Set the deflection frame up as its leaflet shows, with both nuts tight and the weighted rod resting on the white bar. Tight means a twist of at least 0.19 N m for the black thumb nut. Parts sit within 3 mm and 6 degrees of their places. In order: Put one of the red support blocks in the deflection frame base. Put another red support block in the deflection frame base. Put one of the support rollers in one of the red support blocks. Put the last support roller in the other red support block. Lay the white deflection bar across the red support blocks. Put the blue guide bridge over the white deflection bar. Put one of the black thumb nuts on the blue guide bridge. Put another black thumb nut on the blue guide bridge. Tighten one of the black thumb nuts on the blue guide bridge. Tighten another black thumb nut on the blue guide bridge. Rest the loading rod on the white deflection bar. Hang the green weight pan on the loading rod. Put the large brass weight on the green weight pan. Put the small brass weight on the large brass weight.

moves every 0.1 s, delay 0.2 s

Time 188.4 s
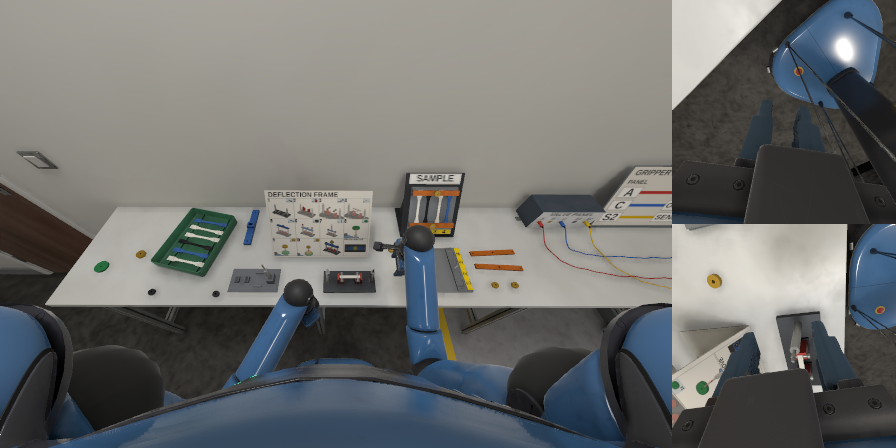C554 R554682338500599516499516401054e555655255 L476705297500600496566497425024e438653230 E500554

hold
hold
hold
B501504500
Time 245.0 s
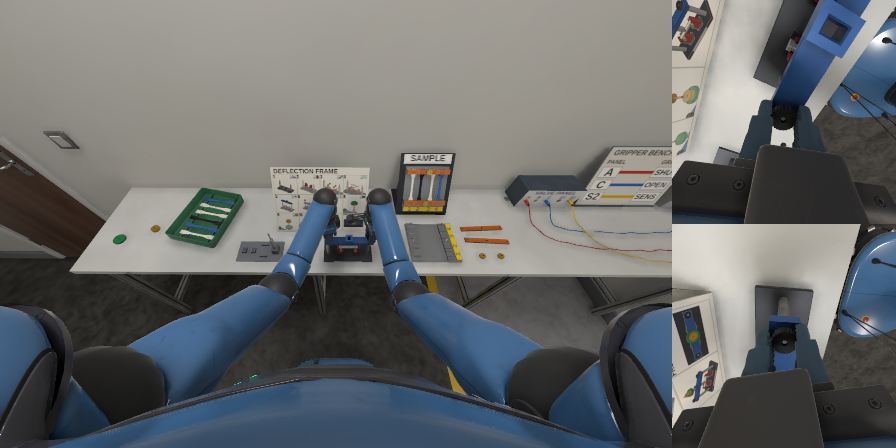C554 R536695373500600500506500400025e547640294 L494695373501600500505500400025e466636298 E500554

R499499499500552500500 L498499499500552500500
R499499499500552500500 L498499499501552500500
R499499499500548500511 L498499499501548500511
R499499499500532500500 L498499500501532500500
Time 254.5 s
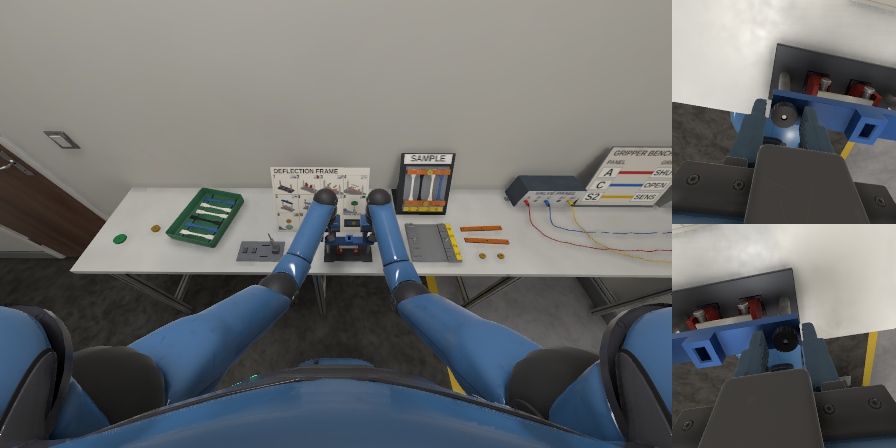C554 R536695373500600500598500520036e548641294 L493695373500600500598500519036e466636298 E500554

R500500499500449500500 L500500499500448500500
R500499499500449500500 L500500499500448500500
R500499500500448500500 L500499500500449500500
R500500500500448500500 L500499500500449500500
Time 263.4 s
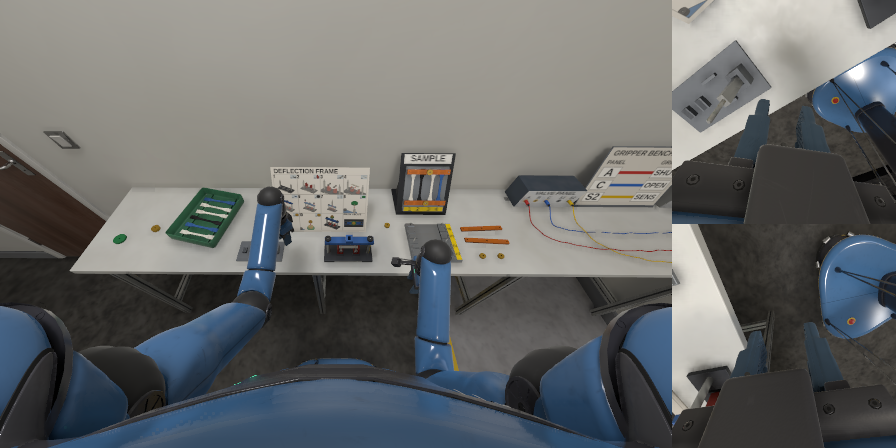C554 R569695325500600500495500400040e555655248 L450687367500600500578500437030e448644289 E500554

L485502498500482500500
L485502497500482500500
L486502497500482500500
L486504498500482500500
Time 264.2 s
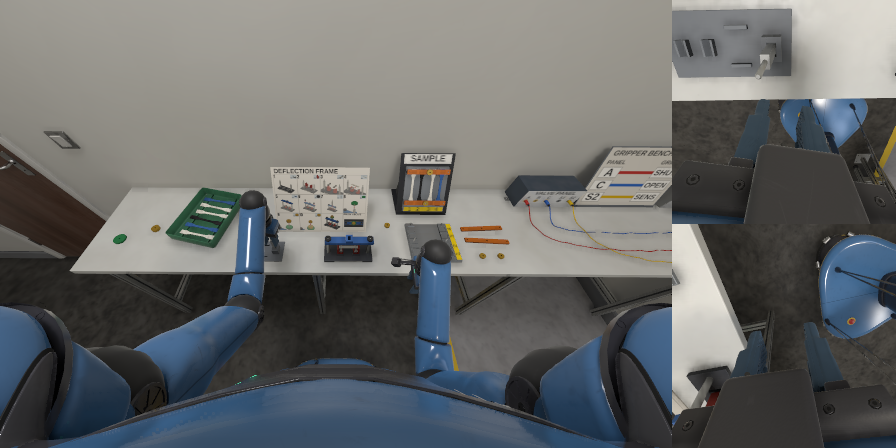C554 R569695325500600500495500400040e555655248 L438690366500600500599500485030e443645287 E500554

L497517499500496500500
L499511500
hold
hold
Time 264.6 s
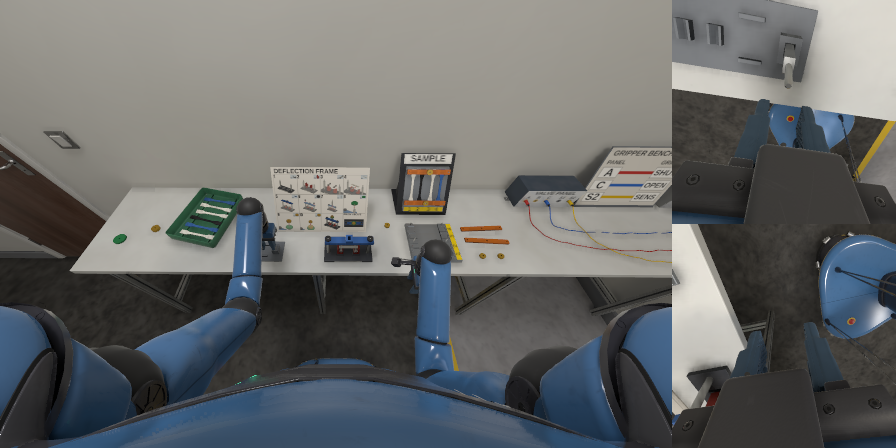C554 R569695325500600500495500400040e555655248 L435698365501600500600499498030e443646286 E500554

hold
L500504507500498500500
L499508515500496500500
L499510519500496500500
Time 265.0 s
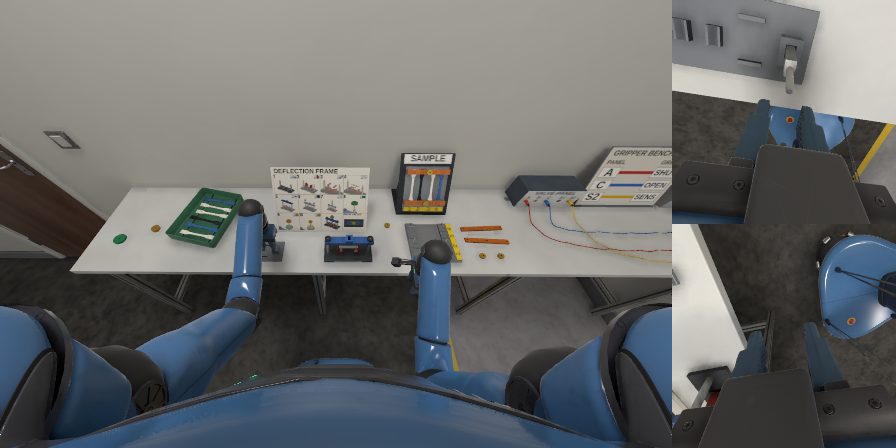C554 R569695325500600500495500400040e555655248 L435699367501600500600499499030e443645287 E500554

L499511520500497501500
L500509517500498501500
L500506511
L500502505
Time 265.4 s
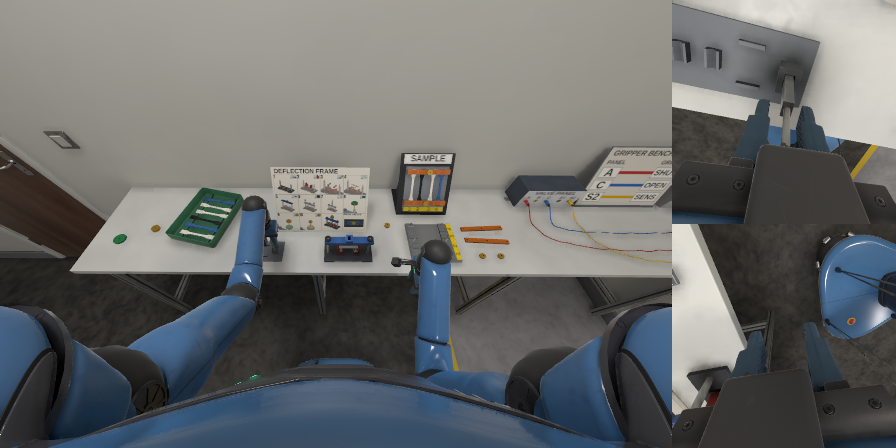C554 R569695325500600500495500400040e555655248 L435704375500600499600500504030e442640295 E500554

hold
hold
L500500500500500500470
L500500500
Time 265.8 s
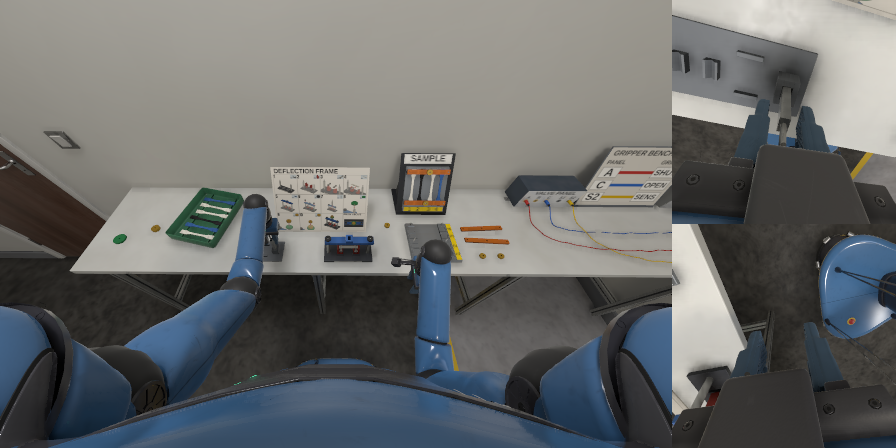C554 R569695325500600500495500400040e555655248 L435704376500600500600500504030e442639297 E500554

hold
hold
hold
hold
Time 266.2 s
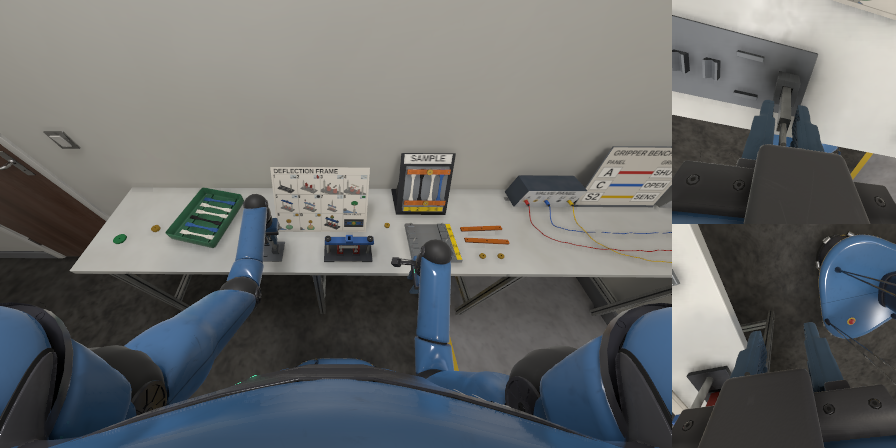C554 R569695325500600500495500400040e555655248 L435704376500600500600500504010e442639297 E500554

L499499500
L499494500
L499488500
L499482500
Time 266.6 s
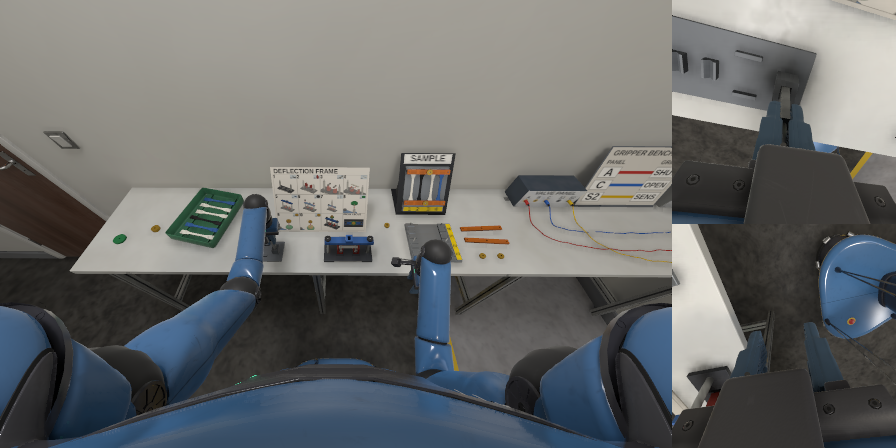C554 R569695325500600500495500400040e555655248 L435703376500600500600500504009e442639297 E500554

L499479500
L499479500
L500483500
L500490500
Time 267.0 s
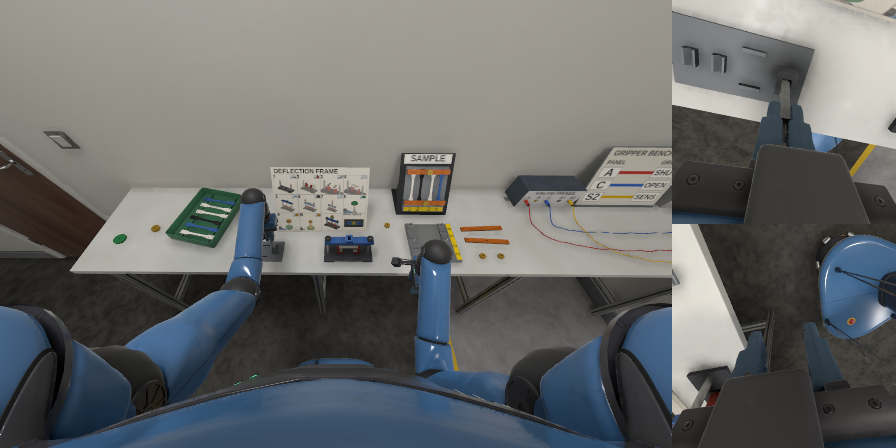C554 R569695325500600500495500400040e555655248 L435694376500600500600500504009e442639297 E500554

hold
hold
hold
L511495499
L523490499
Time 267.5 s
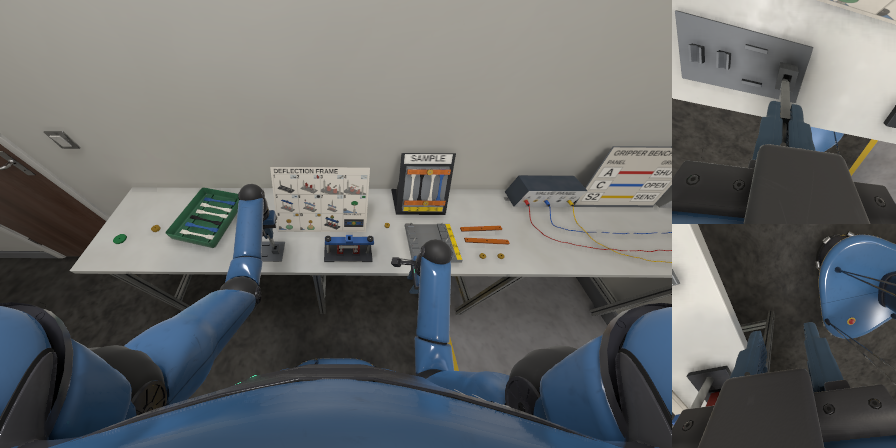C554 R569695325500600500495500400040e555655248 L434693376500600500600500504009e442639297 E500554

L533486499500501500500
L541483498
L547481498500501500500
L549480498
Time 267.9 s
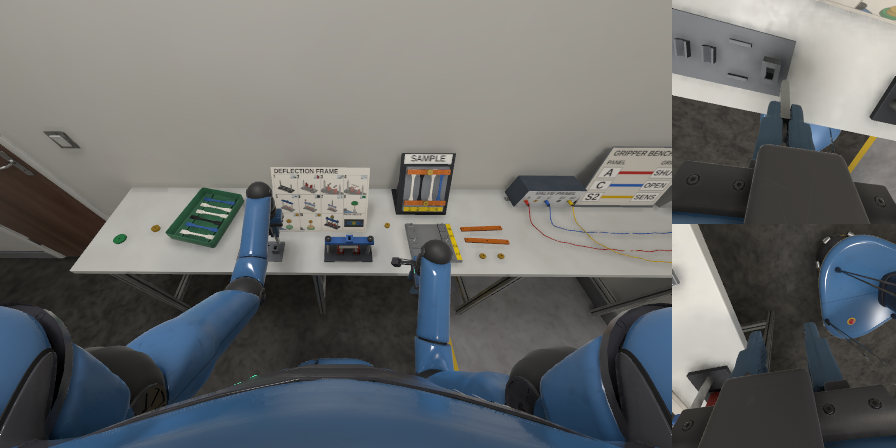C554 R569695325500600500495500400040e556655248 L446688376500600500600500503009e448640297 E500554

L549479498500501499500
L549479498500501499500
L550480499505501498500
L550480501509501497500
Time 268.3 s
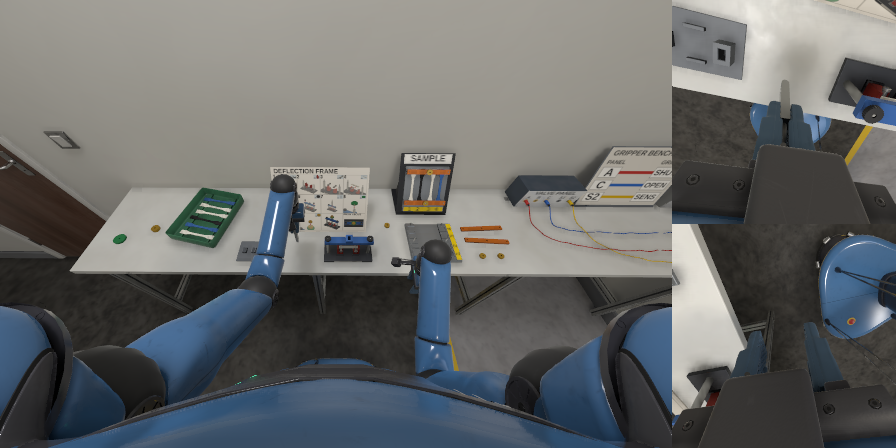C554 R569695325500600500495500400040e555655248 L468679375500600500600500502009e456638298 E500554

L550480500507501497500
L550481498503501498500
L551483498
L550486498499501499500
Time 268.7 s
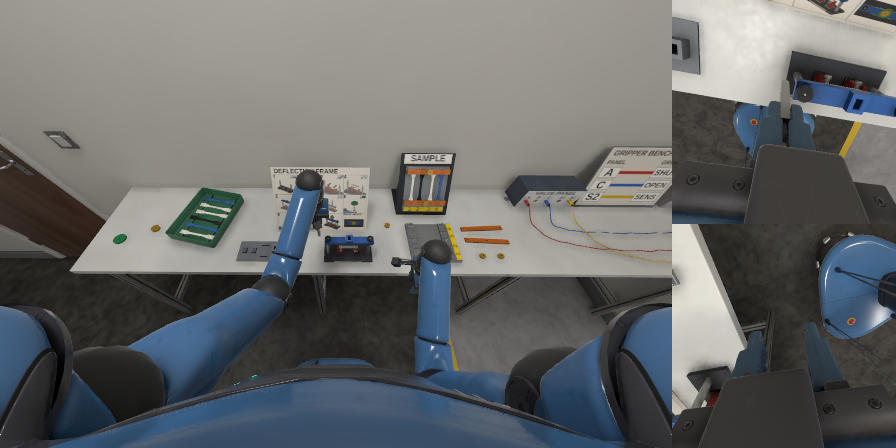C554 R569695325500600500495500400040e555655248 L493670375503599510600497500009e465637298 E500554

L544492498496501500500
L535500497494501502500
L521507497494501502500
L509511498496500502500
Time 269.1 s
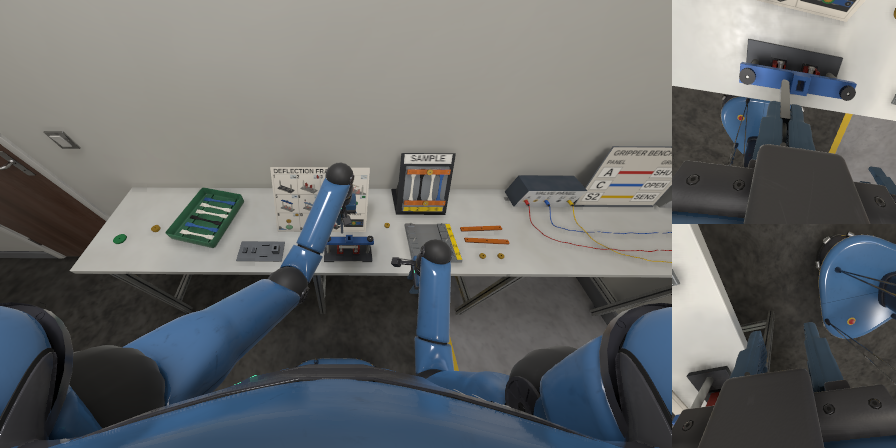C554 R569695325500600500495500400040e555655248 L511666374503600505600497499009e476629302 E500554

L502508499498500501500
hold
hold
hold
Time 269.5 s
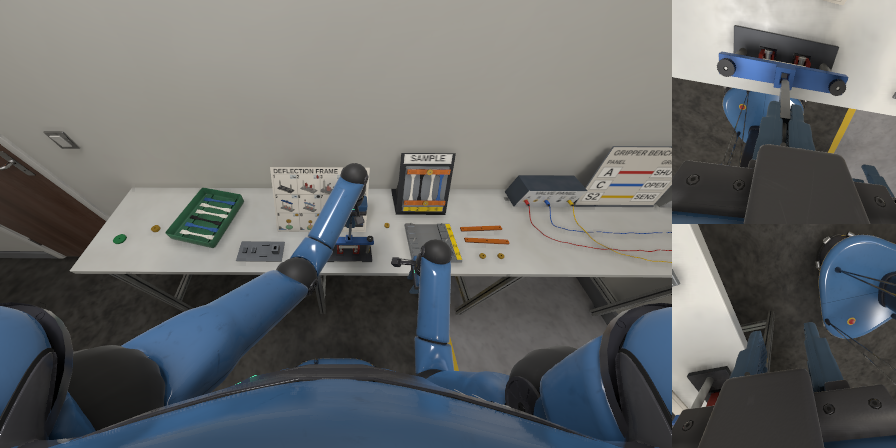C554 R569695325500600500495500400040e555655248 L515670373500600500600500499009e478627304 E500554

hold
L500500501
L499502501
L499502501
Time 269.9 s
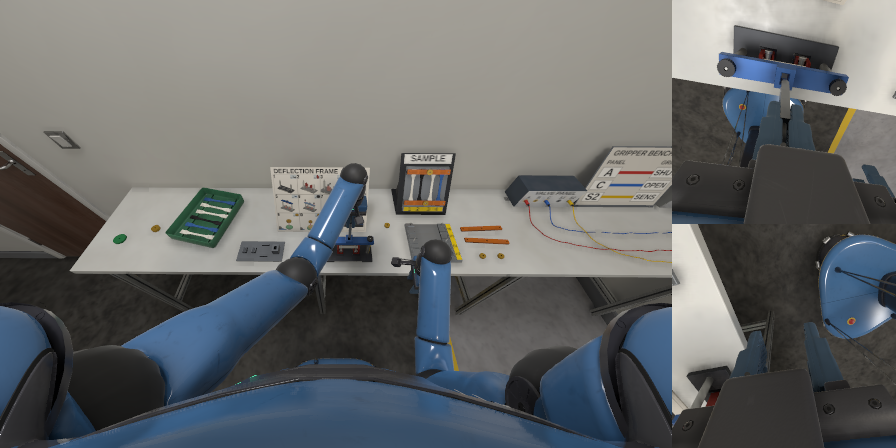C554 R569695325500600500495500400040e555655248 L515670373500600500600500499009e478627304 E500554

L499502501
L500502501
L500504500
L500505499
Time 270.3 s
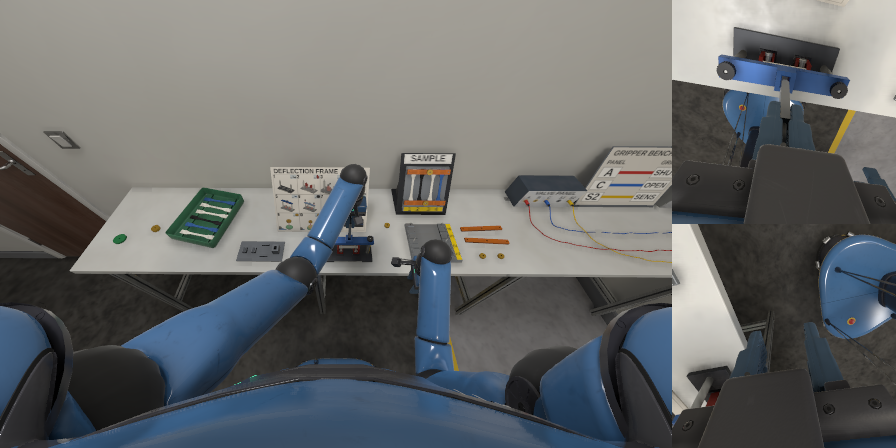C554 R569695325500600500495500400040e555655248 L515672374500600500600500499009e478627304 E500554

L500505499
L500503500
L500503500
L500503500
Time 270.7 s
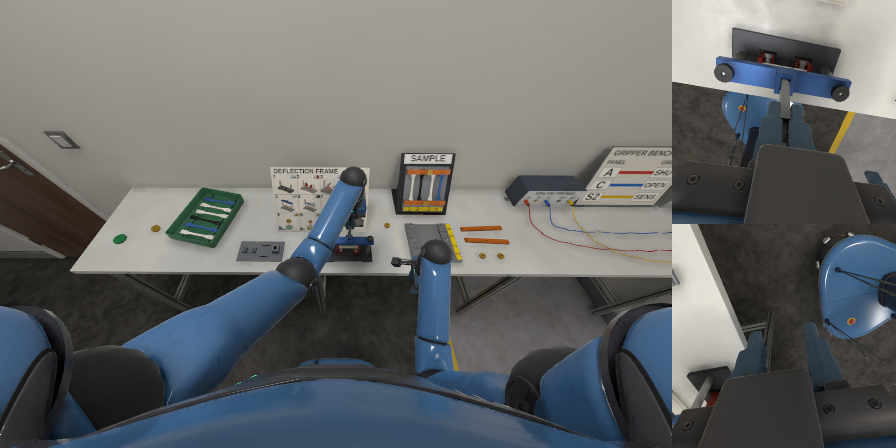C554 R569695325500600500495500400040e555655248 L515674374500600500600500499009e477627304 E500554

L500504499
L500505500
L500505500
L500504500
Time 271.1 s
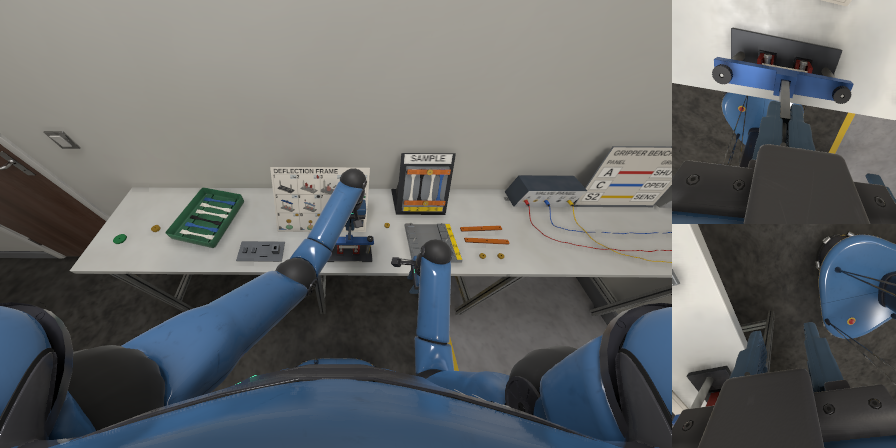C554 R569695325500600500495500400040e555655248 L515676374500600500600500499009e477628304 E500554

L499505500
L499505500
L499505500
L499505500
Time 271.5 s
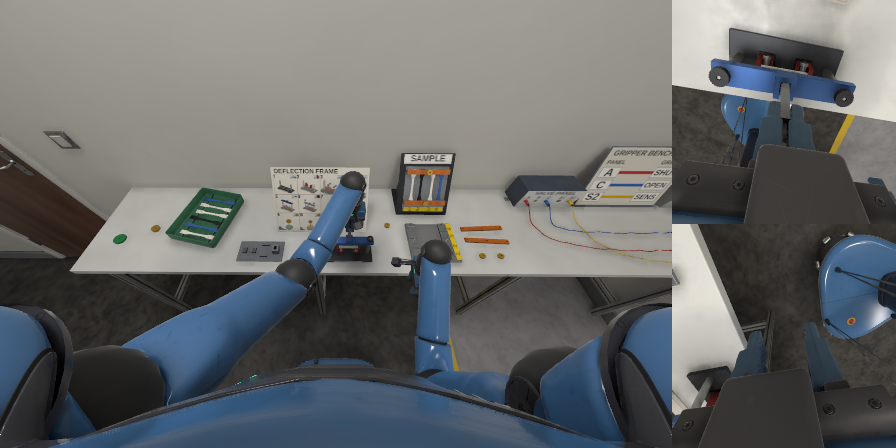C554 R569695325500600500495500400040e555655248 L515678374501600500600499499009e477628303 E500554

L499505500
L499505500
L499505500
L499505500
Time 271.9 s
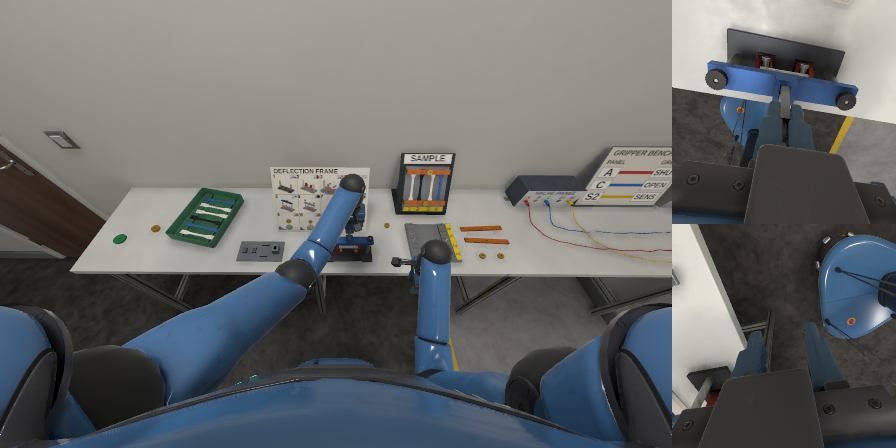C554 R569695325500600500495500400040e555655248 L515681374501600500600499499009e477628303 E500554

L499505500
L499505500
L499505500
L499505500
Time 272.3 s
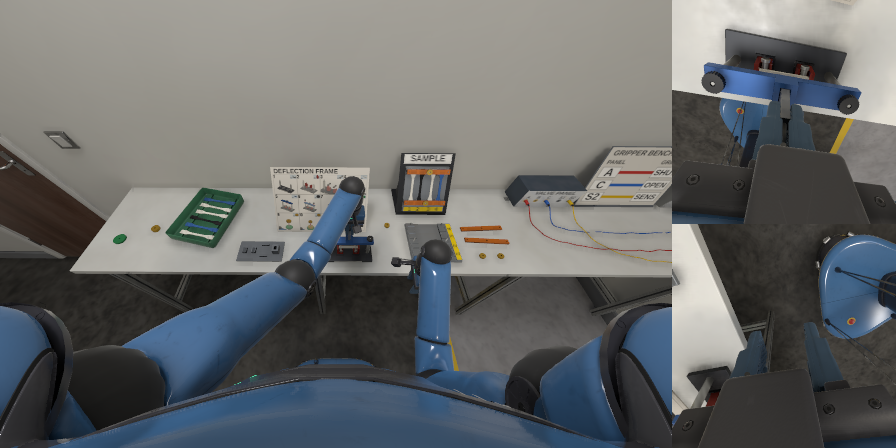C554 R569695325500600500495500400040e555655248 L515684374501600500600499499009e477628303 E500554

L499505500
L499505500
L499505500
L498505500
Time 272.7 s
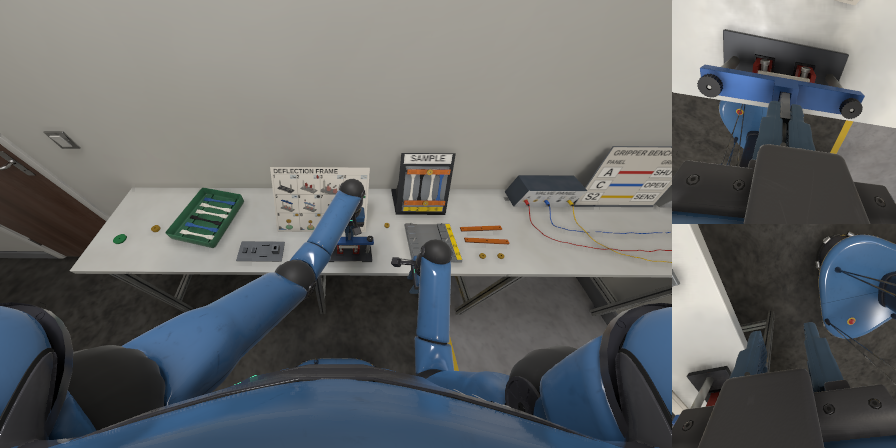C554 R569695325500600500495500400040e555655248 L515686374501600500600499499009e477629303 E500554

L498504500
L498505500
L498505500
L498505500
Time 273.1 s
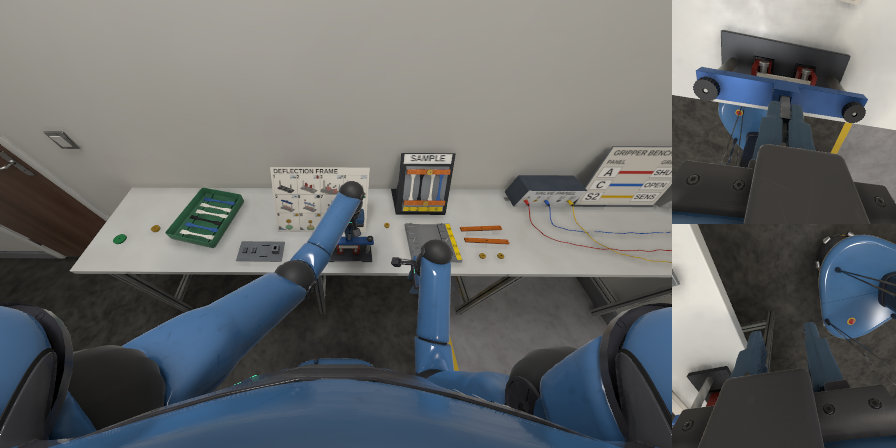C554 R569695325500600500495500400040e555655248 L514688374501600500600499499009e477629303 E500554

L498505500
L498505500
L498505500500500501515
hold
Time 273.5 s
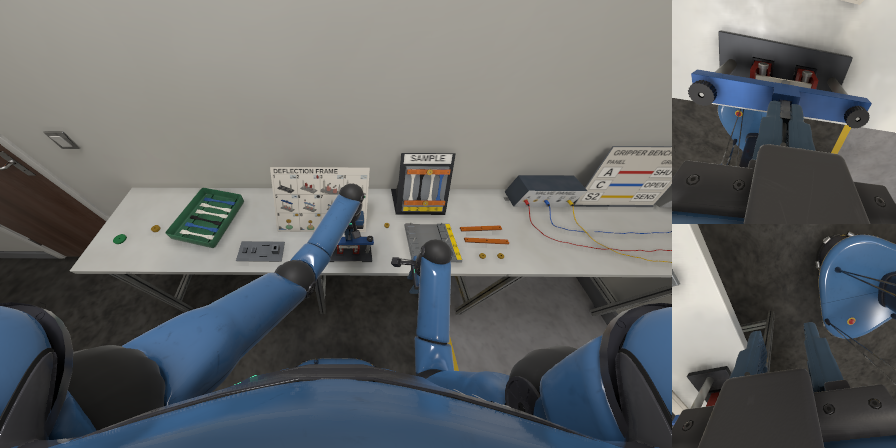C554 R569695325500600500495500400040e555655248 L515691374501600500600499499009e477629303 E500554

hold
hold
hold
L500500500
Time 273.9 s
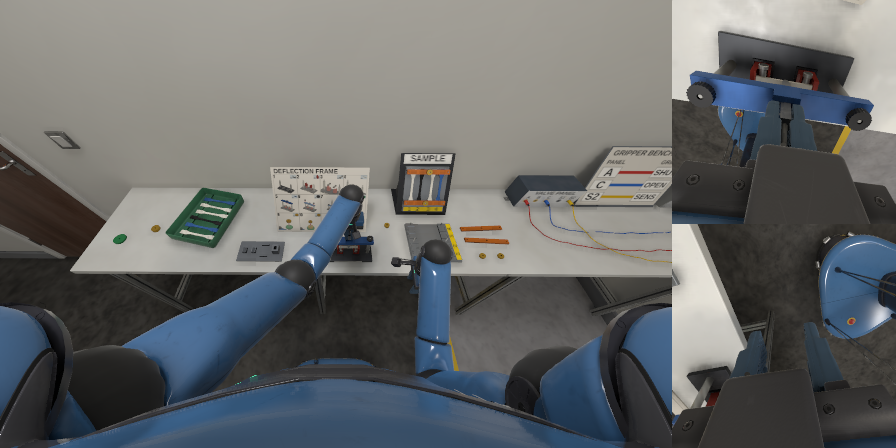C554 R569695325500600500495500400040e555655248 L514691374500600500600500499024e477628303 E500554

hold
hold
hold
hold
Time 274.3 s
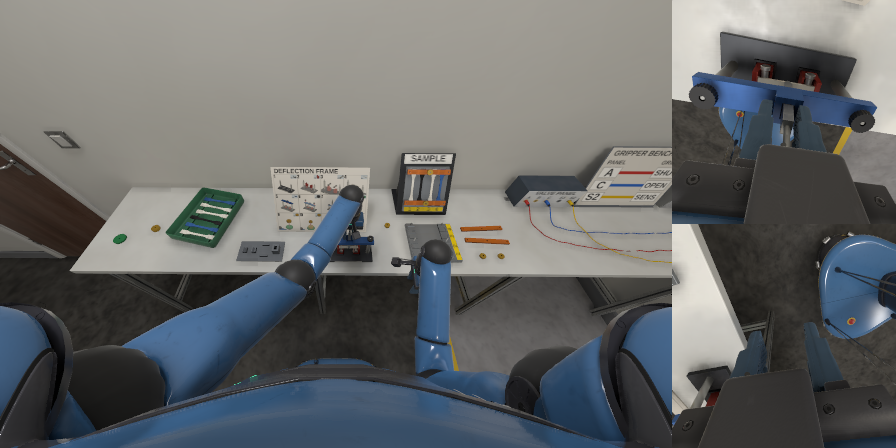C554 R569695325500600500495500400040e555655248 L514692374500600500600500499024e477628303 E500554

hold
L499490500
L500478500
L500468499503500499500
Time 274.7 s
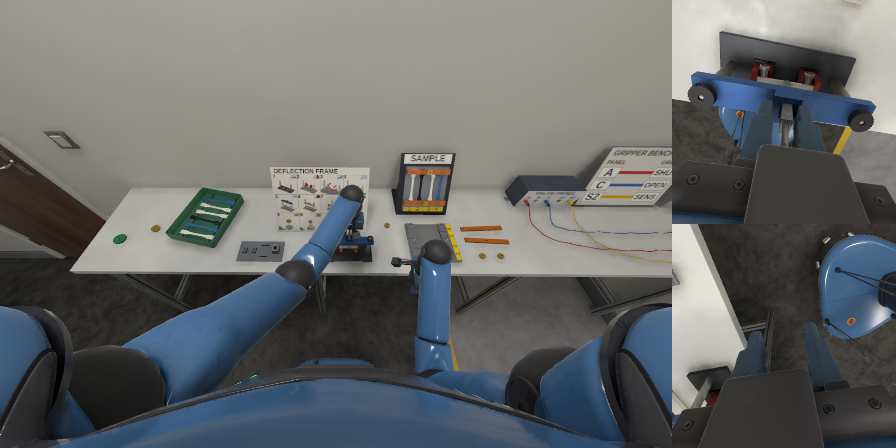C554 R569695325500600500495500400040e555655248 L514690374500600500600500499024e477629303 E500554

L499461497506500497500
L495459490508500495500
L491463482509500495500
L485482473507500496500
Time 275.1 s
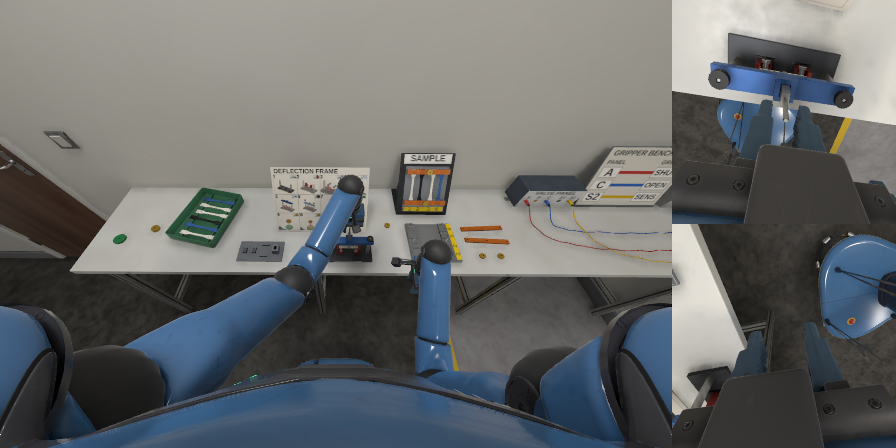C554 R569695325500600500495500400040e555655248 L513671371506599511600494499024e474634298 E500554

L482504467504500498500
L485526471497500502500
L490541480491500505500
L494543489490500505500
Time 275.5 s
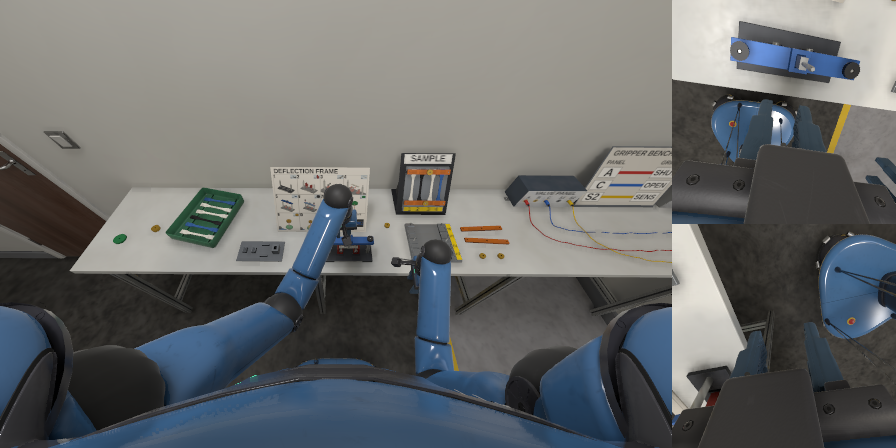C554 R569695325500600500495500400040e556655249 L507674360507599514600493498024e468644286 E500554

L497538494491500505500
L499529497494500503500
L499520498497500501500
L499510498
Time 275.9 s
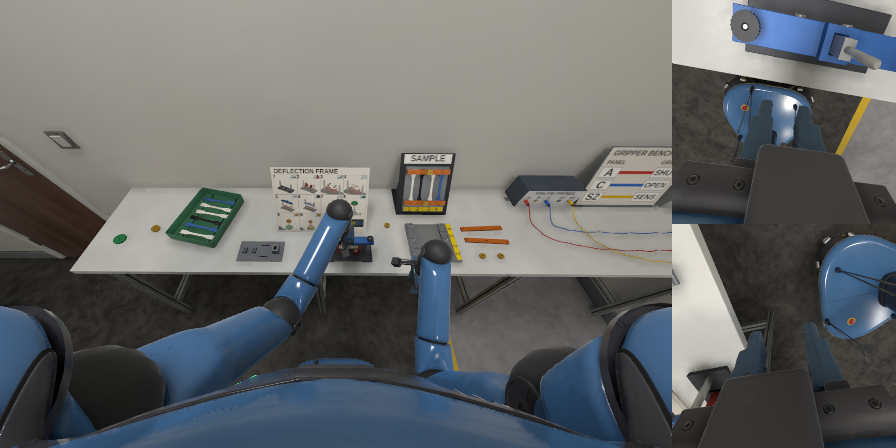C554 R569695325500600500495500400040e555655248 L505692356500600500600500499024e468643285 E500554

hold
hold
hold
hold
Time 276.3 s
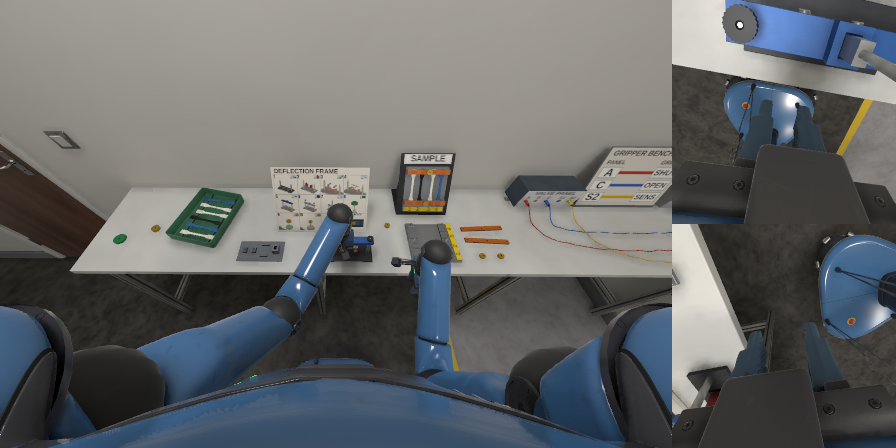C554 R569695325500600500495500400040e555655249 L505693356500600500600500499024e468643286 E500554

B501503500
B502508500
B503513500
B504518500
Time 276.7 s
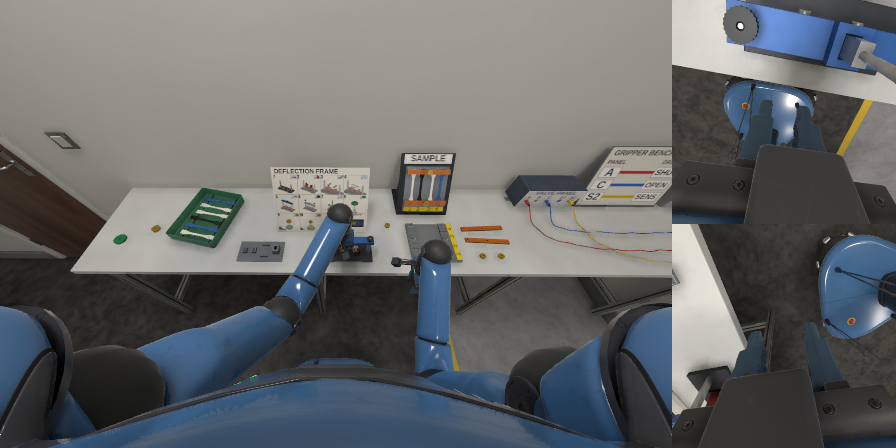C554 R568695325500600500495500400040e554655248 L504693356500600500600500499024e467643286 E500554

B505523500
B506528499
B507533499
B508538500
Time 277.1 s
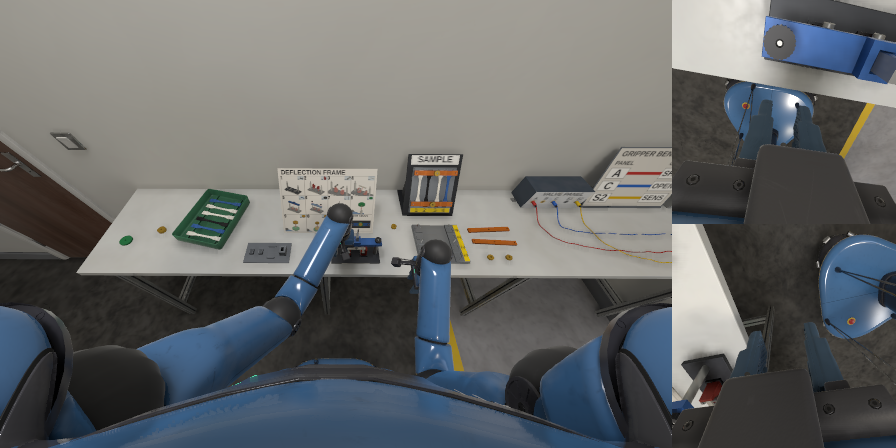C554 R569695325500600500495500400040e555655248 L505693356500600500600500499024e468643286 E500554

B509541500
B511545499
B512550499
B512554499
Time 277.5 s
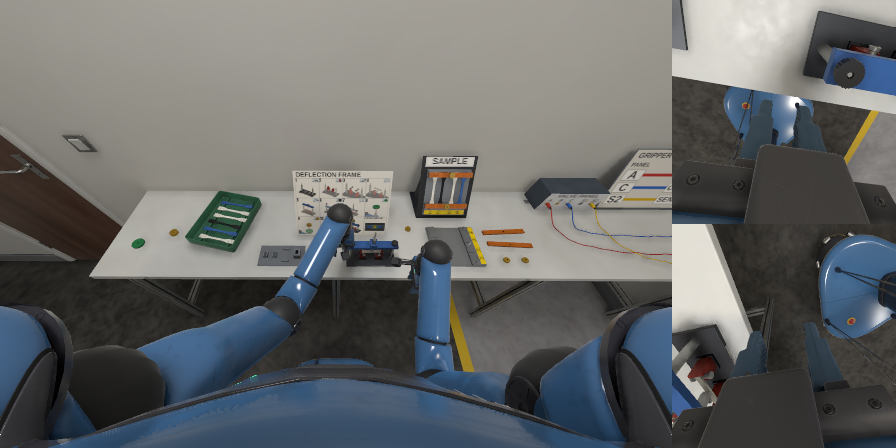C554 R569695325500600500495500400040e558655248 L505693356500600500600500499024e470643285 E500554

B512557500
B513560500
B514562499
B515564499
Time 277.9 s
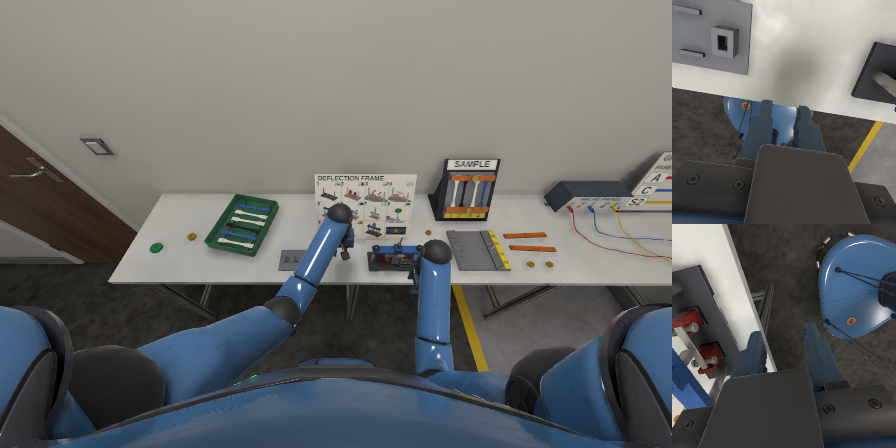C554 R569695325500600500495500400040e559655248 L505693356500600500600500499024e471643285 E500554

B515567499
B515568499
B516569499
B516570499
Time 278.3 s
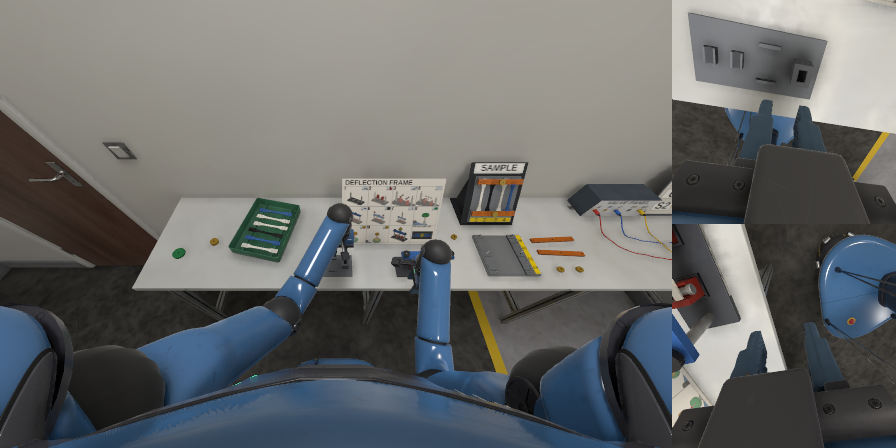C554 R569695325500600500495500400040e559655247 L505693356500600500600500499024e471643284 E500554

B515571499
B515571499
B516570499
B516569500
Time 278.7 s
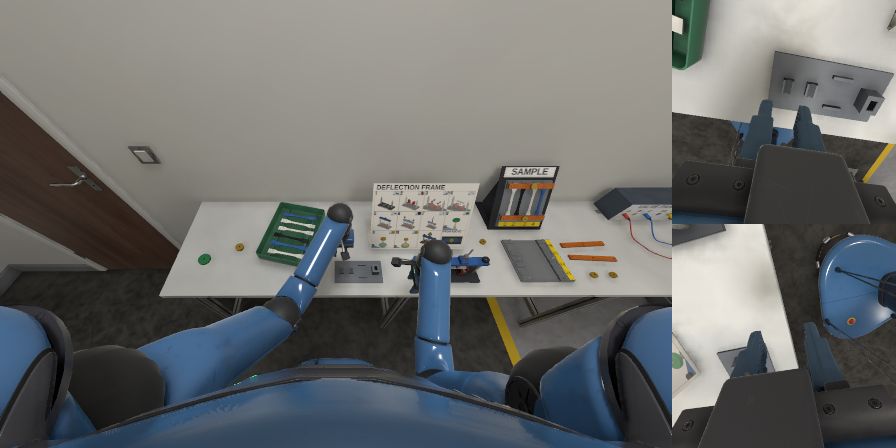C554 R569695325500600500495500400040e559655247 L505693356500600500600500499024e472643285 E500554

B515568500
B515566499
B515564499
B514563499
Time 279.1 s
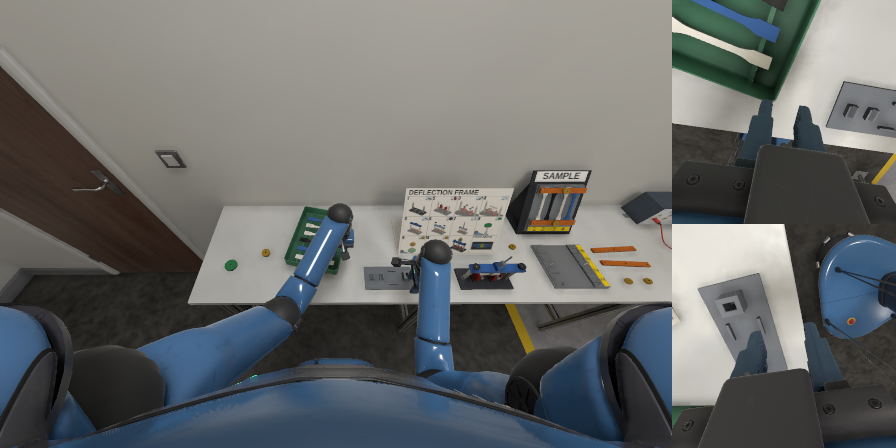C554 R569695325500600500495500400040e559655247 L505693356500600500600500499024e472643284 E500554

B513560499
B513556499
B512553500
B511550500
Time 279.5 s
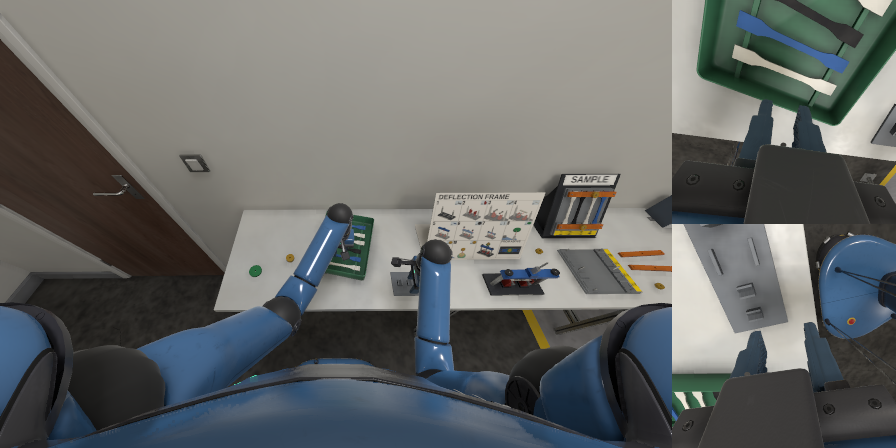C554 R569695325500600500495500400040e556655248 L505693356500600500600500499024e468643286 E500554

B510546499
B509541499
B508537500
B507533500
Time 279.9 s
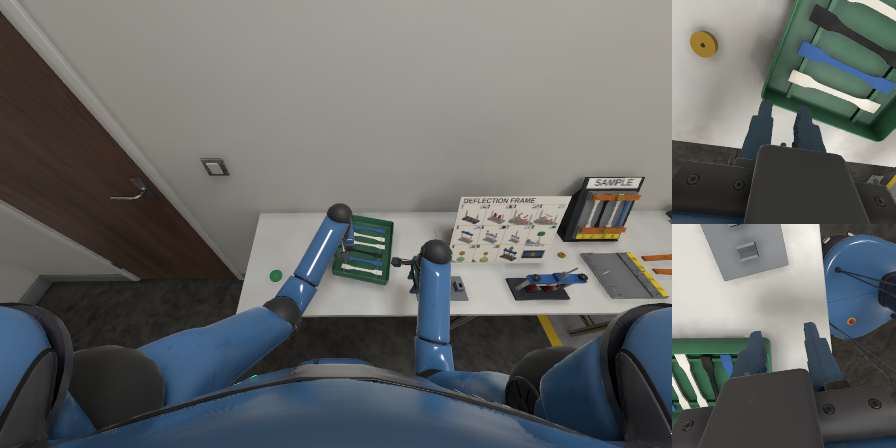C554 R569695325500600500495500400040e558655248 L505693356501600500600499499024e471643285 E500554

B506528499
B505522499
B504517500
B503512500
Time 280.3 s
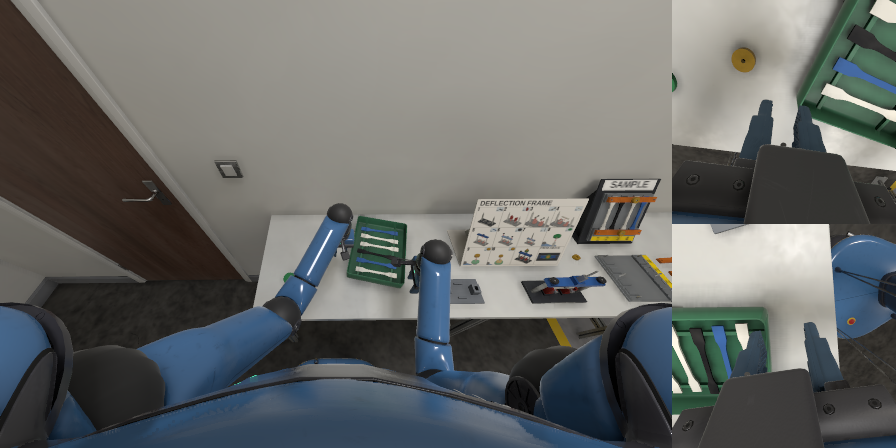C554 R569695325500600500495500400040e556655248 L505693356501600500600499499024e469643285 E500554

B502508500
hold
hold
hold
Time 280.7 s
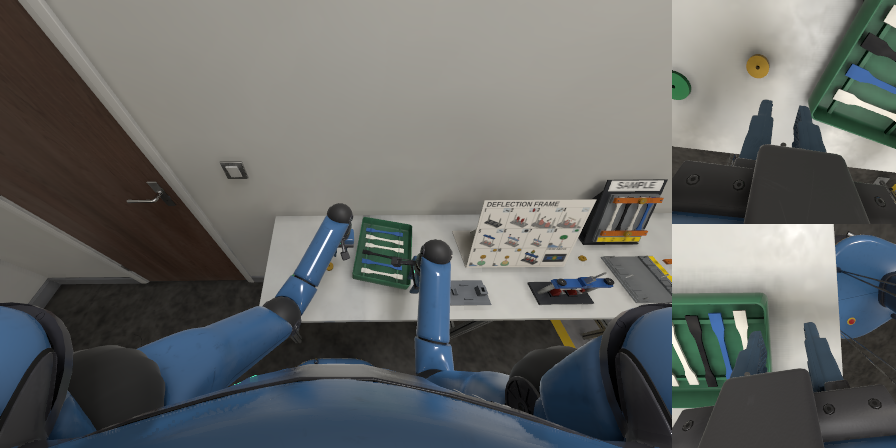C554 R569695325500600500495500400040e556655248 L505693356500600500600500499024e468643285 E500554

hold
hold
hold
R495500501500496500532 L494492505502500500500
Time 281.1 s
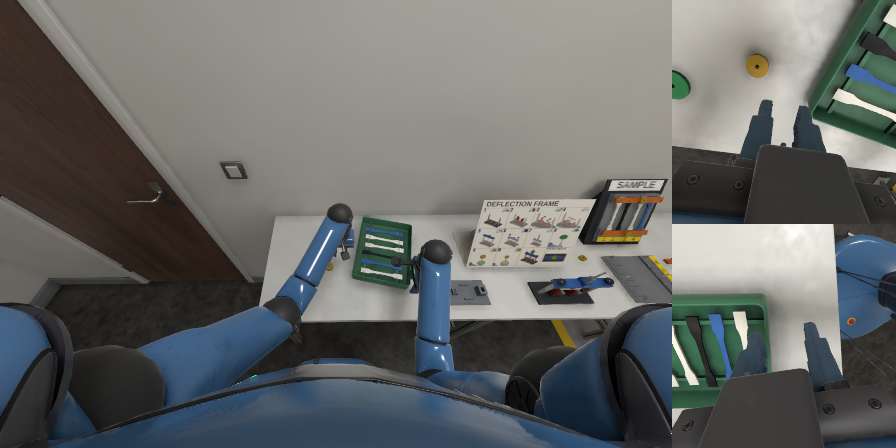C554 R569695325500600500495500400040e555655248 L505693356500600500600500499024e468643286 E500554

R489501501500492501500 L488483510504500499500
R484501502501488502500 L483475514506500499500
R480501503501484502500 L478470518507500499500
R477502503501482501500 L474466521508500498500
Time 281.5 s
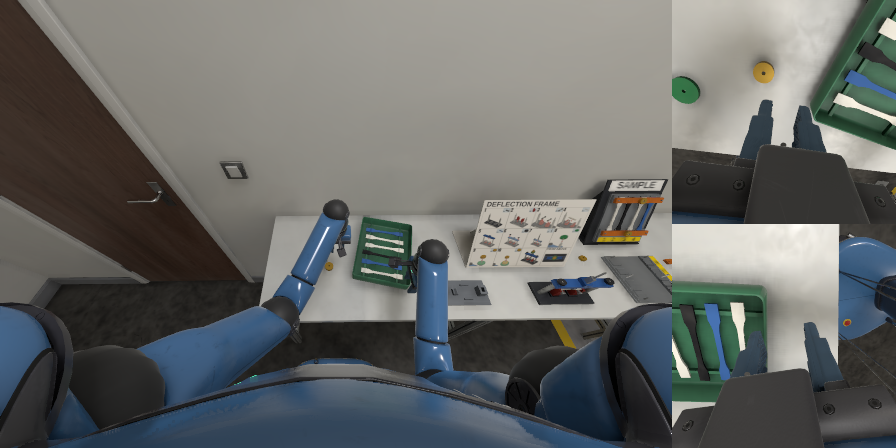C554 R565696325499600500507501400040e555655248 L500686360501600506600499499024e466644286 E500554

R476502504501482502500 L472464522508500498500
R475502504501482502500 L472463523508500498500
R475502504501482502500 L473463523509500498500
R476502503501482502500 L475466521508500499500
